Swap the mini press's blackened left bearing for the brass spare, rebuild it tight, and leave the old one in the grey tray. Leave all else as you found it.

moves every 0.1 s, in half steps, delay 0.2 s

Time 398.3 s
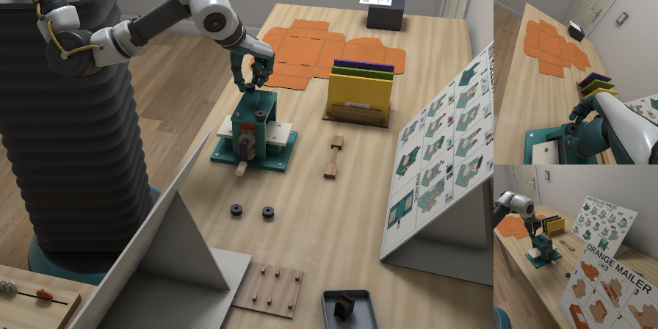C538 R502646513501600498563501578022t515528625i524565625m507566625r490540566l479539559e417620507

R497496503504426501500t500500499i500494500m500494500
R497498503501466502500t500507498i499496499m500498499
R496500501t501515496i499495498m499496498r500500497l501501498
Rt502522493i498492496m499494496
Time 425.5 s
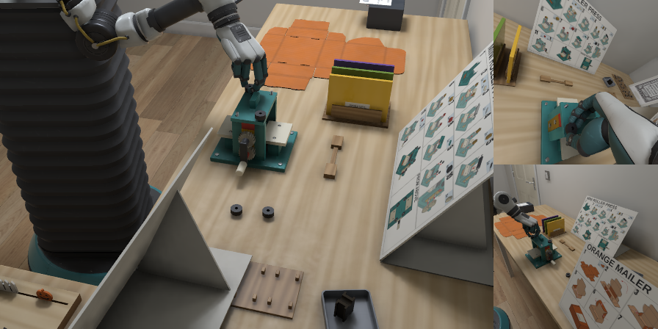C538 R501646513500600500556500417015t513531624i524561625m507561625r490543556l478542551e416628548

R496500499500538500500
Rt505516495m499489494
R496502501501504502500m499487494
Rt504513496i499498499m499489494
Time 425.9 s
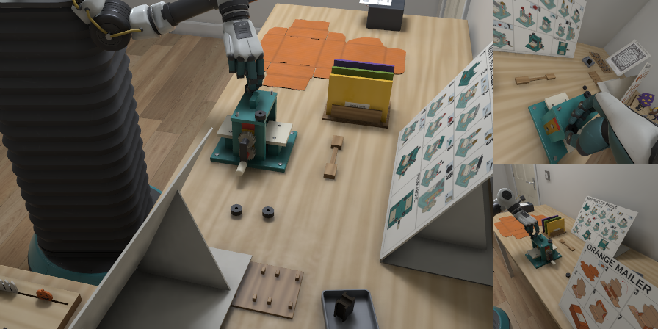C538 R502646513500600499527499404013t518532624i523559624m507563626r490543556l478542551e421626550

Rt501507498i500501500m499492496r500500501l500500501
Rt500504499i500502500m500495498
Rt500502500i500500501m500500501
Rt500499500i500500501m501503501r500500499l500500499
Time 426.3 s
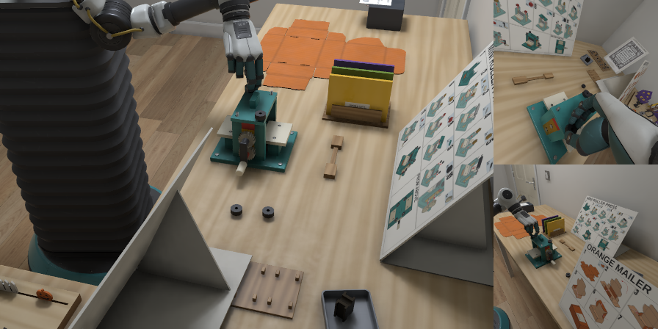C538 R502646513500600500525500403014t518531624i523560624m506561625r490543557l478542551e421625550

Rt500498500i500502500m500505501
Rt500496500i500505500m500507501
R497502503t499494500i500509500m500508500r500498503l501498503
Rt497495500i500509501r500498507l501497504
R499496502t497498500i501505501m500506500r500500505l500499504
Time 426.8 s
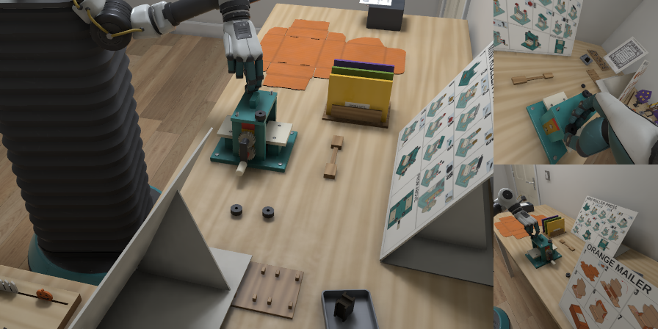C538 R502646513499600500525500403022t518527624i523563625m506565626r490542556l478542551e421625550

Rt498500500r500500503l501500503
Ri500499500r500500502l501500502
Rr500500502
R500494500m501504501r500500502l500500502
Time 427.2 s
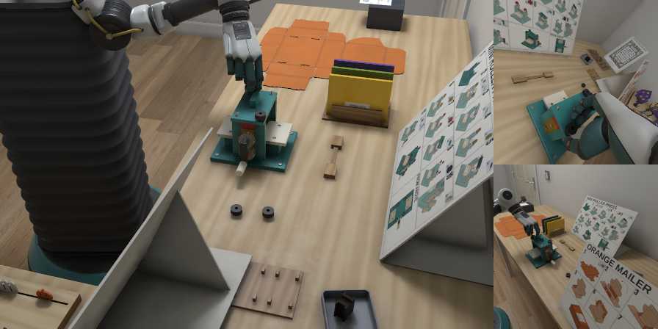C538 R501646513499600500525500403030t515524624i524569626m506569625r490541563l479539556e421625550

R500490500r500500502l500500502
R501480502
R502468501r500500502l500500502
R502456486500494500500m500499500r500499501
R502452465500488500500m500497500
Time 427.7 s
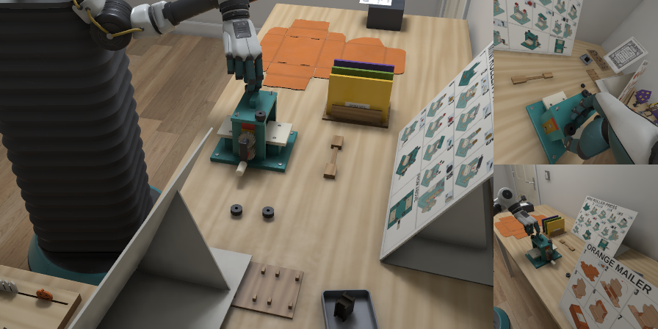C538 R502644513499600500525500403032t515524624i523569625m507572626r490541565l478539558e422625550

R504466435501478498500
R508486407501470498500
R509496390500466500500
R510498386500464500500
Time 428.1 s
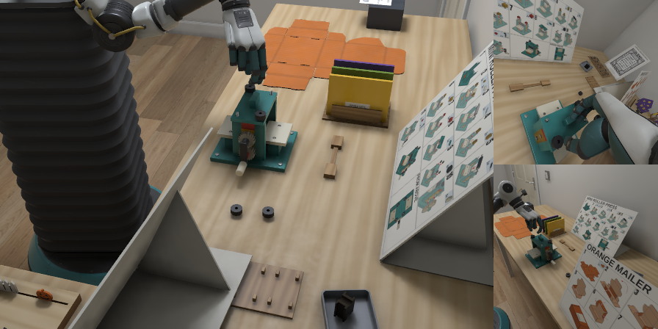C538 R503637502500600500537500407030t515524624i523569625m507570626r490540566l478539559e423624537

R511510391500464500500
R510526395500464500500
R510548403499468498500
R508564409499470498500
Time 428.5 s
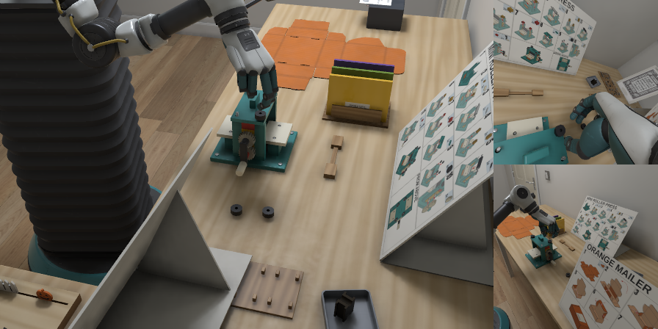C538 R506639477499600500560501420030t515524624i523569625m507570626r490540566l478539559e419621512

R507572412501472498500
R508574417501474498500
R506576421499476498500
R506572431499478498500
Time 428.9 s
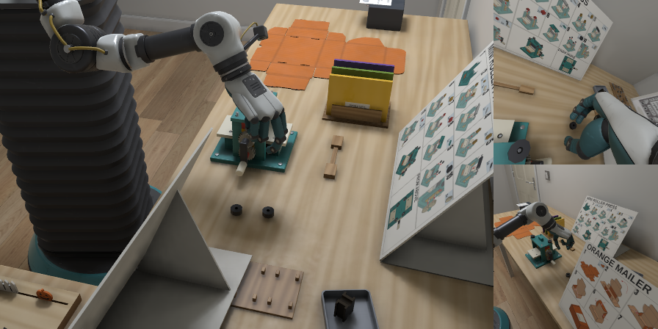C538 R508653457499600500577501436030t515524624i523569625m507570626r490540566l478539559e415616501

R504556449499482498500
R503532470499488498500
R500514487
hold
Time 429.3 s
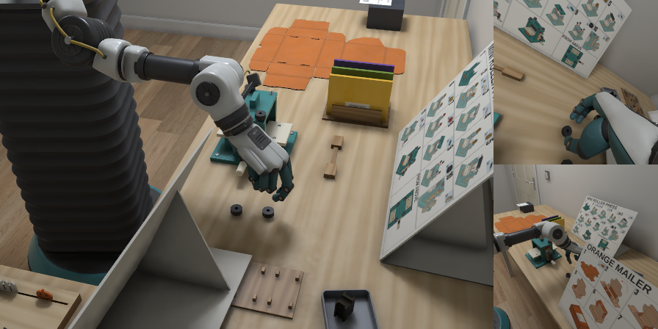C538 R509667443499600500585501448030t515524624i523569625m507570626r490540566l478539559e421610498

hold
hold
R497514503
R497532503t500505500i500495500m500494500
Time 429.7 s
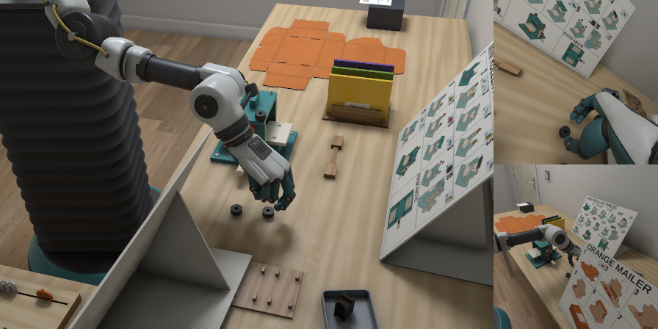C538 R509668442500600500586500449030t515524624i523569625m507570626r490540566l478539559e422610498

R497534503
R497524503t500505500i500495500m500494500
R497510503t500505500i500495500m500494500
Ri500495500m500494500
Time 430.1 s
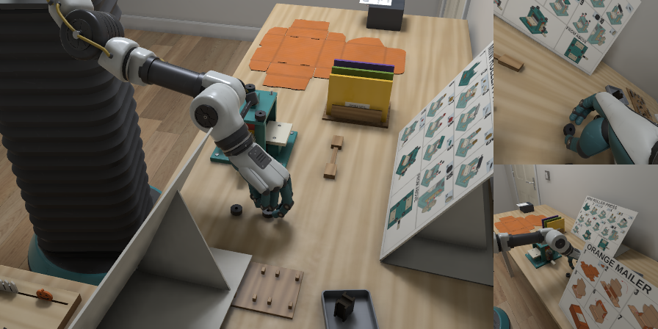C538 R509675442500600500586500449021t515528624i523565625m507565626r490540566l478539559e425609500

Rt500499500i500495500m500499499
Rt500504499i500499499m499497498
Rt500510497i500497498m499495497r500500499l501500499
R497496503t501516495i499496498m499493497r500500497l501500497
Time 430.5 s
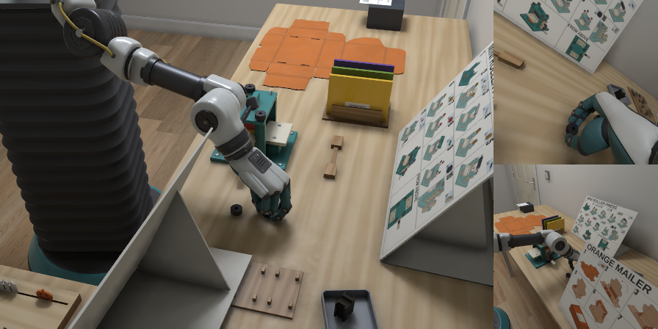C538 R509676442500600500586500449018t515528625i524560626m507562626r490540566l478539559e425609500

R497492503t501513497m500494498
R496480505500498500500t500511497r500500497
R497462510500496500500m500493498r500500497l501500498
R500444529500482500500l501501498
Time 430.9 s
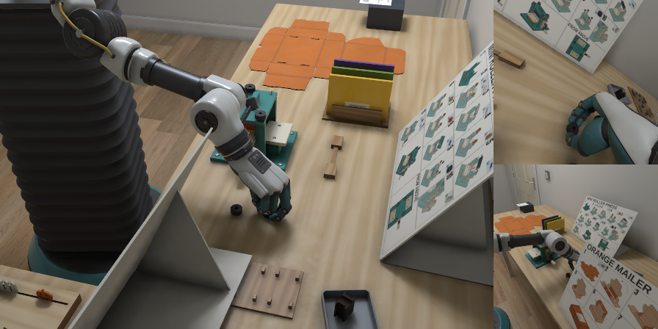C538 R509676442500600500586500449016t516531624i523561625m506562626r490540563l479539557e424609500

R501430554500466500500r500500497l500500498
R502422573500454500500t500511497r500500497l500500498
R503418582500448500500t500513497i499494499m500492497l500500498
R505418585502446501500t501514496r500501498l500501498
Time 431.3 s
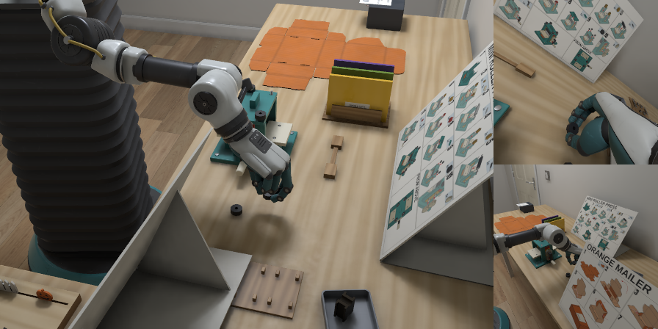C538 R510666448500600499592500461016t515531624i523561625m506562626r490540560l479540555e418612497

R504420587502446501500t501515495i499494498m500491496l500501498
R504420587502444501500r500501499
R505422589502442501500r500501499l500501499
R506442593502440501500t500515496
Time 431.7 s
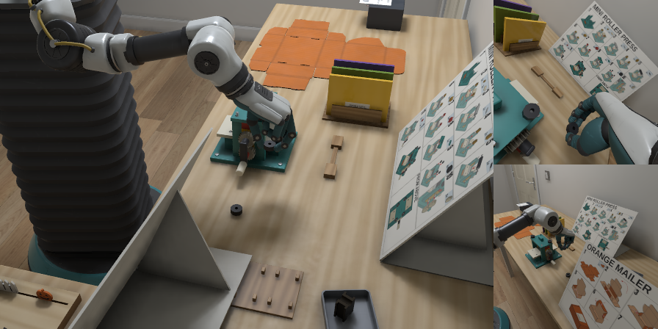C538 R511649466500600499600500499015t516531624i523560626m506562626r490540558l479541552e413613494

R506464602502436501500
R505480604502434501500r499501499
R506486602502434501500
R505492597502438501500
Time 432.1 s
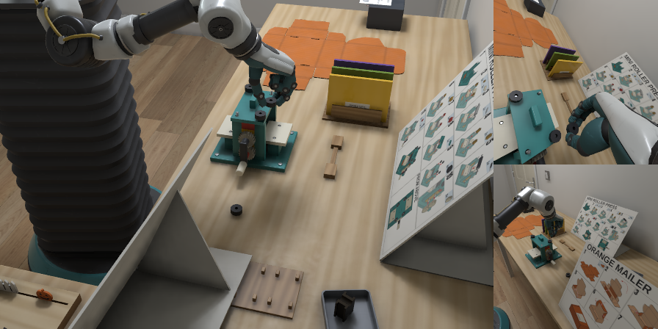C538 R512637488500600499588500548015t515531624i523560625m507562626r490541557l478541551e420611499

R505496585502446501500
R502506559500464500500t500513496i500495499m499493497r500501499
R499514531500482500500t500512497i500496499
R498510514502492501500t500511497
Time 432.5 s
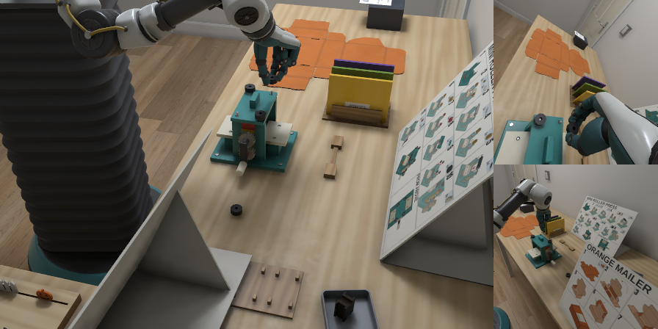C538 R513636506500600500562500578015t515531625i523560625m507562626r490542556l478542551e428611507

hold
hold
R498508501
R498520501
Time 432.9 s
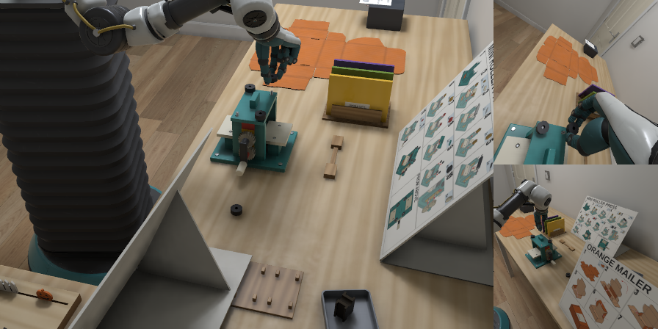C538 R514639510500600500555500583016t515530625i524560625m506562626r490543556l478542551e430611510

R498524501
R499520502t500512496
R499512502499498498500i499495498
R498506501499492498500t500513496
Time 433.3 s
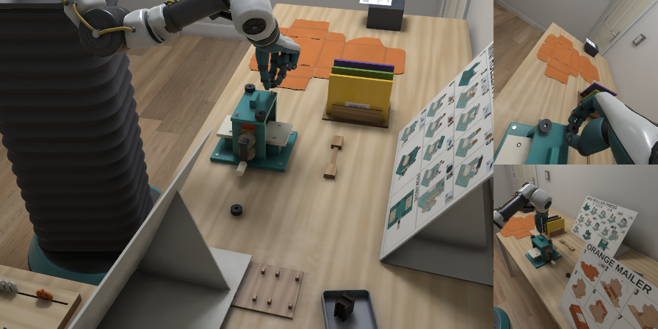C538 R514644509500600500555500583016t515530625i524560625m506562626r490543556l478542551e429612510

R498502501500476500500
R497502503500462500500
R499500502500462500500m500492497
R499498502500472500500t500514496
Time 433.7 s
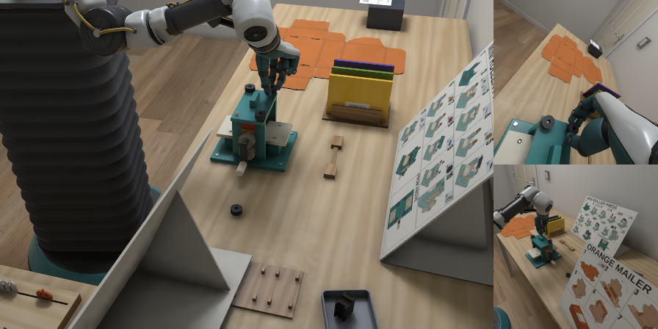C538 R514646509500600500545500589015t515531624i524560625m506562626r490543556l478542551e432609511

R498496501500486500500t500515495i498494498
R498496501
Rt498515495
Rt498513497m500494498
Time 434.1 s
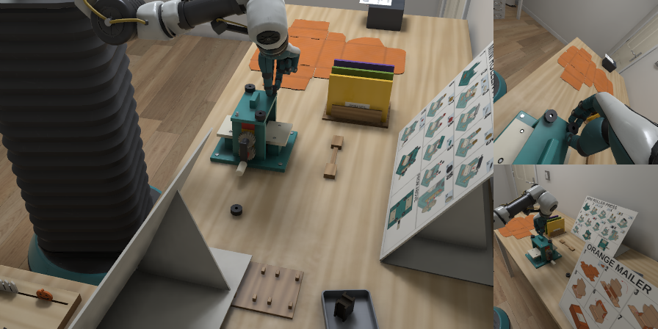C538 R513646509500600500529500596015t517531624i523561625m506561625r490543556l478542551e436606512

R499496502498506499500t497512497i500494499
R499496502498538499500t498513496
R498498501500574500500t498515495i499493498m500492497
R498498501500596500500t499518494i498493497
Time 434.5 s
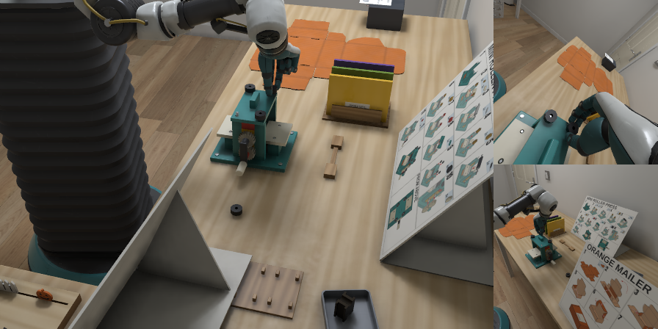C538 R514646510500600499540500592016t516530624i524560625m506561626r490543556l478542551e433609512

R499498502500606500500t500519494i498492497m499490496
R499498502500610500500t501519494m499489495
R499498502498610499500
R499498502498612499500
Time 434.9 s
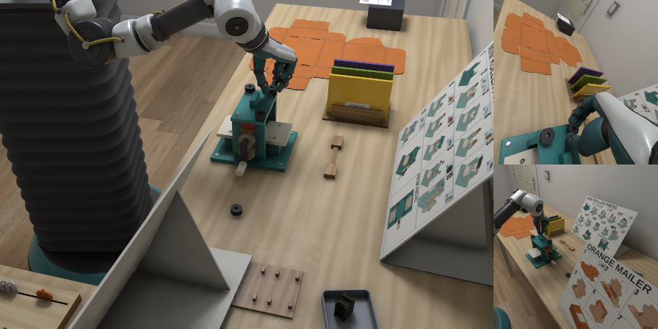C538 R513646510499600500587501549015t514531624i524560625m506562626r490543556l478542551e422619513

R499498502498610499500t502519494
R498496499498610499500
R498496499498610501500
R498498501498608501500
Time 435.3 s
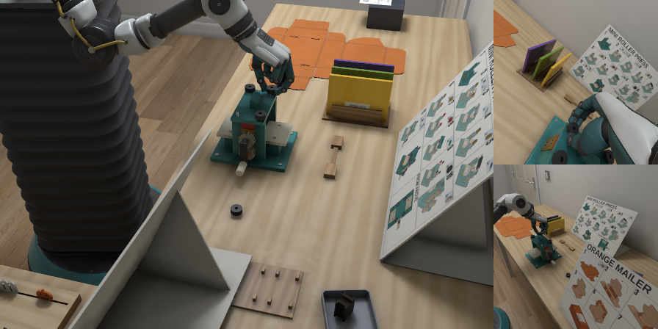C538 R514646510500600501591500459015t514531624i524560625m506562626r490543556l478542551e419627534

R498498501498608501500
R498496501498608501500
R498496501498610501500
R498496501498606499500
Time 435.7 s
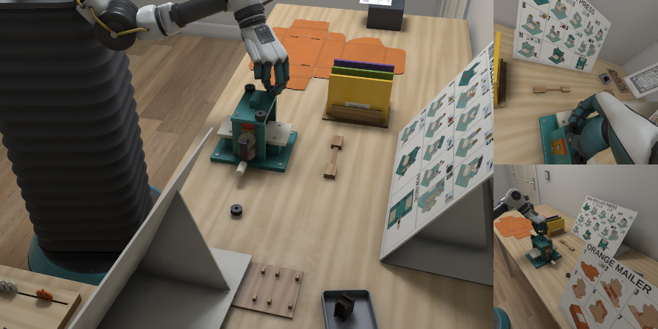C538 R514646509500600501542501409015t515531624i524560625m506562626r490543556l478542551e426623544

R498496501500602500500
R498494501500580500500t501510497i499496498m500495498
R498492501500544500500t501500500i500500501m500499500
R499492502500494500500t500498500i500502500m500502500
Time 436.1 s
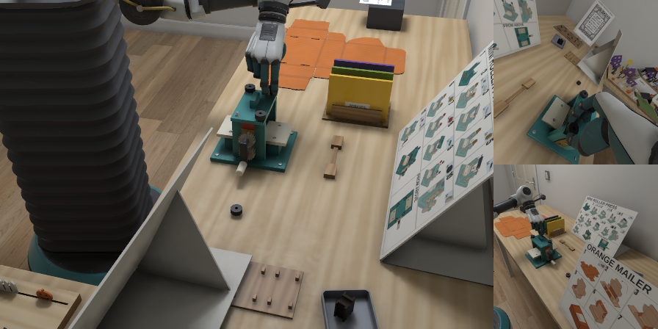C538 R514646509499600500462500407015t514531624i524560625m506562626r490543556l478542551e444605546

R499492504500446500500t500496500i500504500m500504500
R497494503501414498500t501494499i500508499m500507499r500499502l500499501
R497498503501400498500t501495500i500507500r500498506l501497503
R498498501500392500500t501497500r500498506l501498505
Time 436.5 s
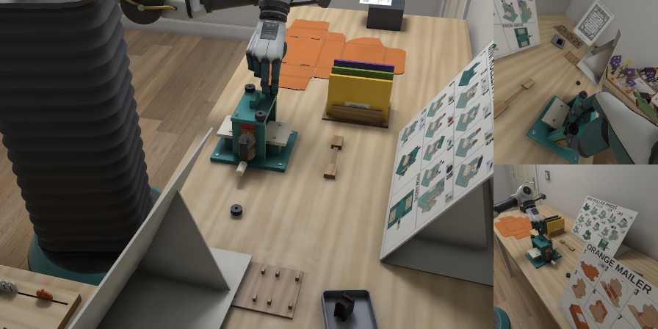C538 R514645509499600500482500402022t514528624i524563625m506565626r490543556l478542551e442608547

R498498499500390500500m500501500r500499503l500499503
R498498499500388500500t500501500r500500504l500500502
R498496501499388498500m500499500r500500504l500500502
R499496502501388498500r500500504
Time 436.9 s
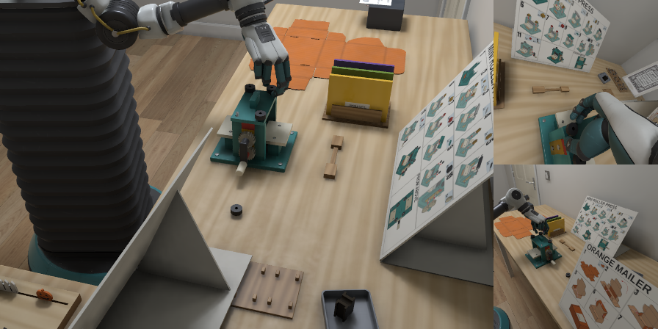C538 R514646509499600500559501419031t515524624i524569625m506570625r490540561l478539555e427622544

R499496502500390500500l501500502
R499496502502394501500
R497498503502390499500l500500502
R497496503502390499500t500504500i500496500m500495500l500500502
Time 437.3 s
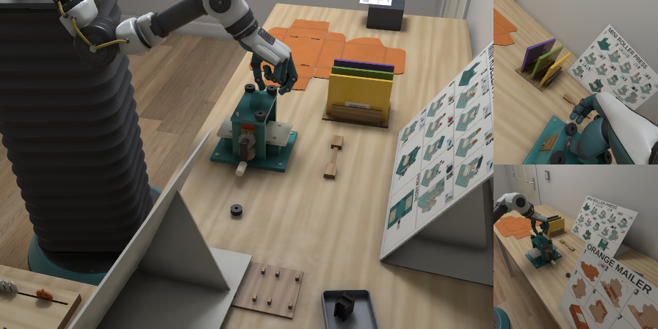C538 R514646509499600498599501488030t515524624i524569625m506569625r490540566l479539558e418627530

R498496501502388501500
R500494500502388501500t500504500i500496500m500495500
R499494502504396501500t500504500i500496500m500495500
R499494502504404501500t500504500i500496500m500495500
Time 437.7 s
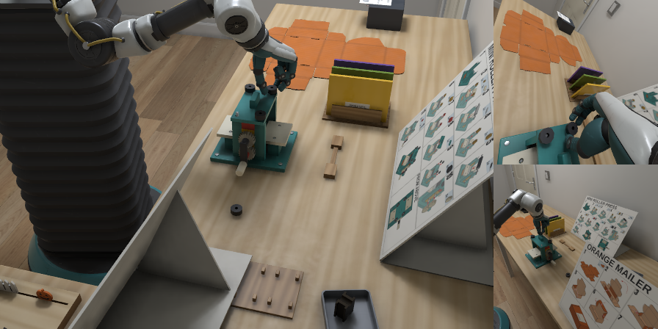C538 R514646509501600498569501573022t515528624i524565625m506564625r490540566l478539560e425616512

R497496503502430501500t500501500i500495500m500495500
R497498503500464500500i500499500m500499500
R496500501500512500500t499508498i499497499m500498499r500500499l500500499
R496498501500558500500t500516495i499494498m500495497r500500497l501500497
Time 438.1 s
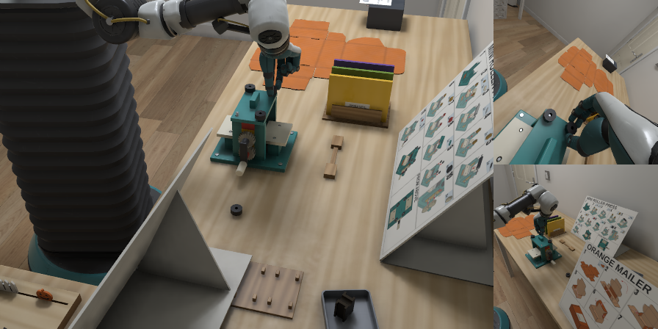C538 R514646510501600500524500597018t516528625i524562626m506560626r490540566l478539560e438605513

R496498501500586500500t501520493i499492497m500493496
R498498501500600500500t503518494r500500497l501501497
R499498504500606500500i498491497m499491497r500500497l501501497
R498496506500608500500i498490497
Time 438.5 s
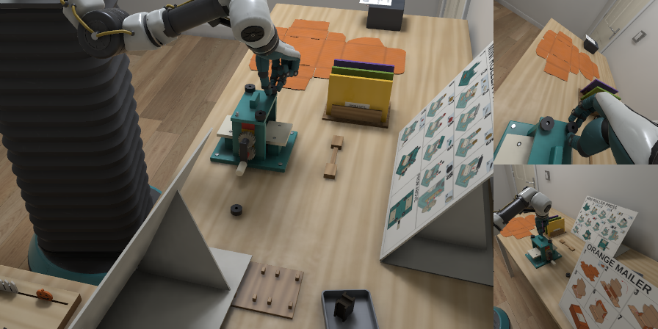C538 R514646509500600499572500569015t514532623i524563625m506560625r490540563l479539557e424617511

R499496504500610500500t503517495r500500497l500500498
R501498504500610500500
R501498504498610499500r500501497l500500498
R499496504498610499500
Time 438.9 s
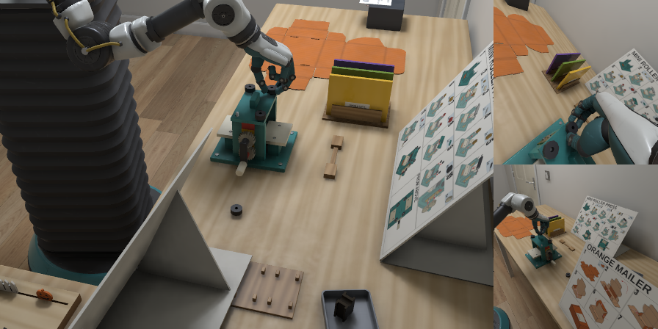C538 R514646509499600501600501495014t514531624i524561625m505559625r490540560l479540554e417626525

R501496504498610501500t504519494i498492497r500501498l500501498
R501498502498612501500
R501496502498612501500t505519494r500501498
R501496504498614501500
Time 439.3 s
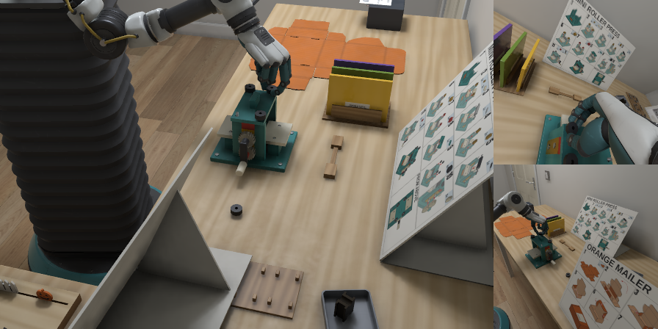C538 R513646509499600501572501431014t514531624i524561625m505559625r490541557l479540552e421626539

R501496502498610499500
R501496502498606499500r499501499l500501499
R501496502499602502500t504517495i499493498m500493497
R501494502499574502500t502507498i499497499m500497498
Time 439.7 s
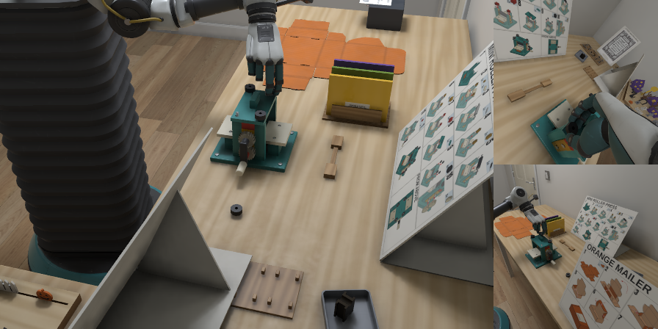C538 R513646509500600501489501401014t514531624i524561625m505559625r490542556l478541551e438612547

R501492502500534500500t500499500i500501500m500501500r501499500l500499501
R502492501500484500500t500497500i500502500m500502500
R499492502500438500500t501495500i500504500m500504500
R499494504500410500500t501493500i500507500m500508499r500500503l501500501
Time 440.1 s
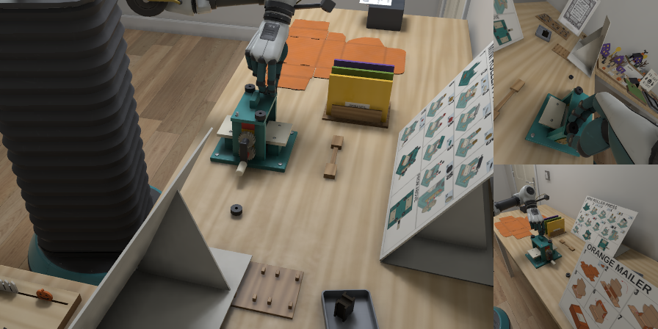C538 R514646509499600500463500407018t513529624i524563625m505562626r491542556l478541551e444605546

R497496503500398500500t501496500i500505500m501509499r499499504l501498503
R498496501500392500500m501506499r499499507l501499505
R498496501501388498500m501501500
R498496501501386498500r500500503l500500502
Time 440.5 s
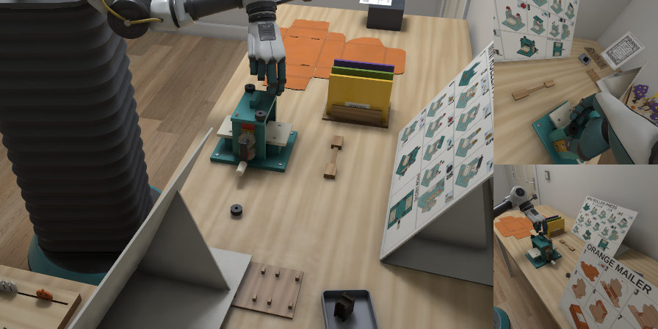C538 R514646510499600501534501406031t515524624i524569625m506571625r490541560l479539554e430620546

R498498501500388500500r500500502l500500502
R498498501500390500500r500500502
R498496501501392498500r500500502l500500502
R498496501502392499500r500500502
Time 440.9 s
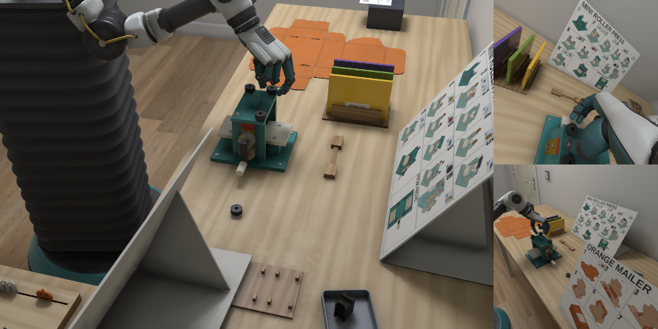C538 R514646509499600499593501463030t515524624i524569625m506570625r490540564l478539558e419627534

R499496502502390501500l501500501
R499496502502390501500t500504500i500496500m500496500l501500501
R498496501502388501500
R498496501502390501500m500496500
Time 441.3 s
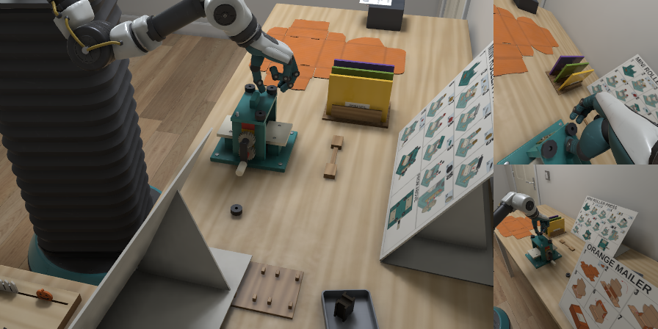C538 R514646509500600498591501542029t515525624i524568625m506569625r490540566l479539559e420621515

R498494501504398501500t500503500i500496500m500496500
R498494501504406501500t500503500i500496500m500496500
R497496503502436501500t500503500i500496500m500496500
R497498503500470500500t500504500i500501500m500496500
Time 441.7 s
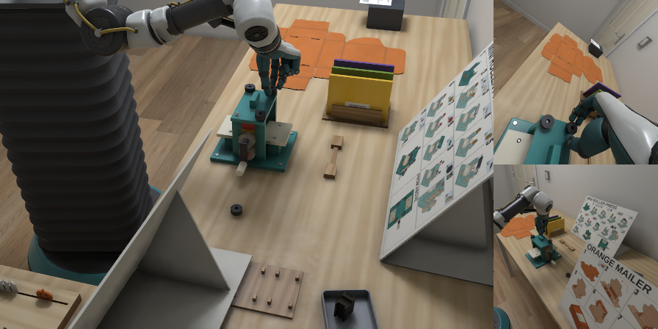C538 R514646509501600499543500590021t515528624i524564625m506564625r490540566l479539559e430612511

R496500501500490500500t500499500m500496500
Rm500496500
Rt500505498i499496499m500499499
Rt501513497i499493499m500496498r500500497l500500498
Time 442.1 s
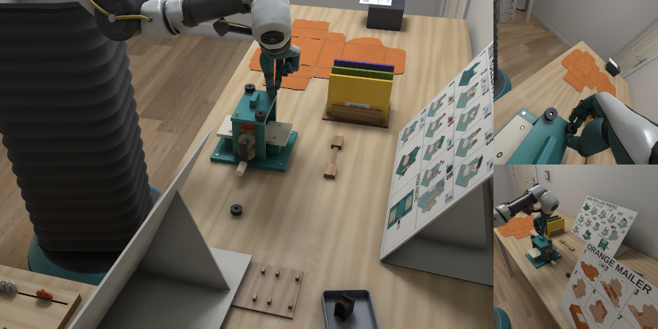C538 R514646509501600500522500597019t515528624i524564625m506560626r490540566l479539559e438604513

R498496501499502502500t502519495i499491498m500493497
R498496501499532502500t501514496i499493498m500494497r500500497l501500497
R498498501498568499500t501511497r500500497
R495496503499590498500t501512497l501501498
R497496503500600500500t502514496i498492498m499494498r500500497l500500498
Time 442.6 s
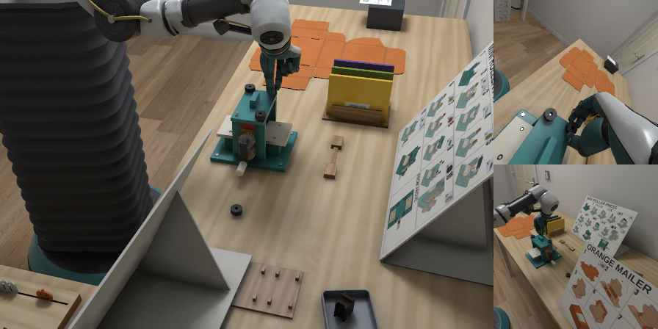C538 R514646509500600500538500592015t515531624i524562625m507559625r490540563l479539557e432610511

R499498504500606500500t503517495i498491497m499492497r500500497l500500498
R499498504500610500500l500500498
R499496504499612498500r500501497l500501498
R499496504498610499500t504517495l500501498
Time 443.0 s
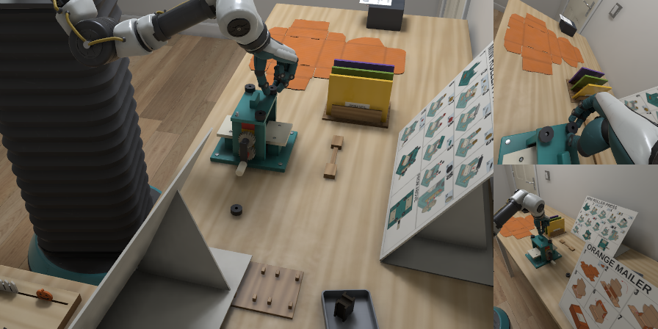C538 R514646509499600500591501541015t514531624i524562625m506559625r490540560l479540554e419623517

R499496504498610499500
R501498504498610499500
R501496504498612499500r500501499l500501499
R501496504498610501500
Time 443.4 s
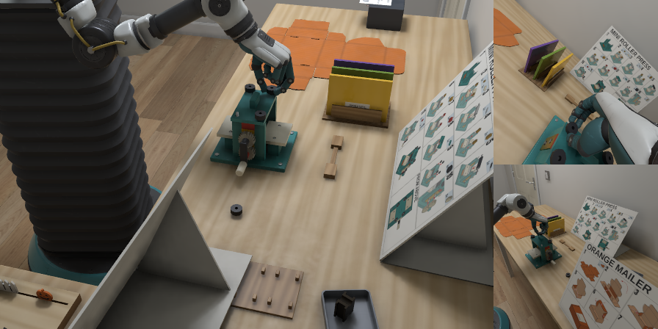C538 R514646509500600501592501462015t514531624i523562625m506559625r490541557l479541552e419627536

R501496504498612501500
R501496504498612499500t505518494m500493497r499501499
R501496502498610499500
R501496502499604502500
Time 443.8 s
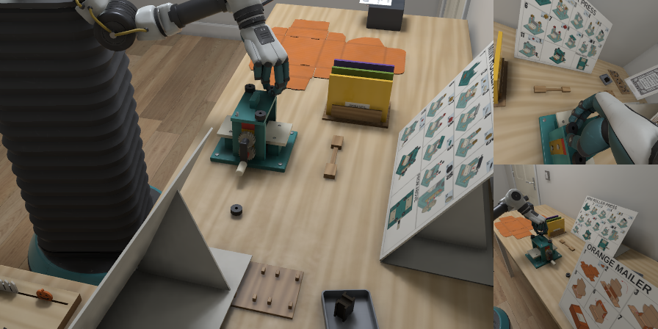C538 R513646509500600501534501406015t513531624i523562625m506559625r490542556l478542551e431619546

R503496503499596502500t505515496i499493498m500494498
R501494502498566499500t502506499i500497499m500497499
R501490502498528499500t500499500i500501500m500500499
R501490502500480500500t500497500i500503500m500502500
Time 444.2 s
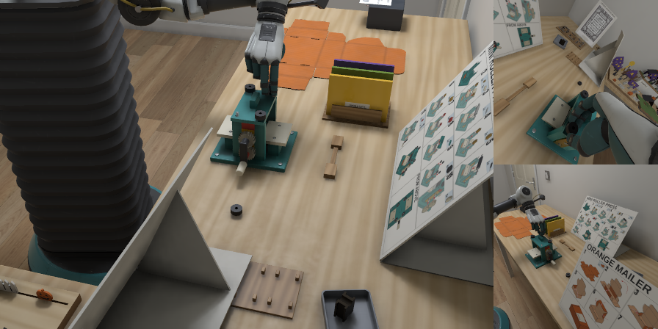C538 R513646509499600500463500407015t513531624i524562625m506560625r490542556l478542551e445604546

R501492502500436500500t501495500i500504500m500504500
R499494504501408498500t502494500i500506500m500508500r500499504l501498502
R497496503500394500500t502496500m500508499l501497503
R496496501500390500500m500506500r501497504l500498505
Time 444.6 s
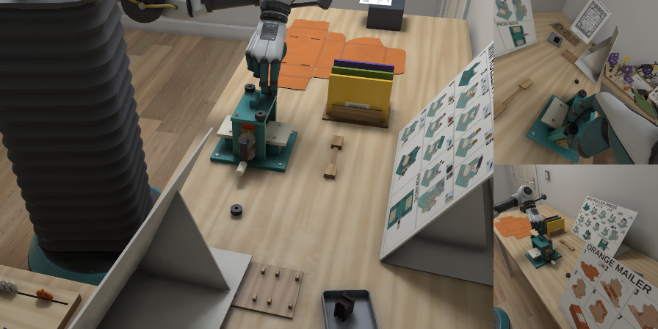C538 R514646509499600500478500402021t513528624i524564625m506563625r490542556l478542551e441609547

R498496501500388500500t501500500m500501500r500499505
R498496501500388500500l500500503
R498498501500390500500r500501503
R499498502501390498500r500500502l501500502
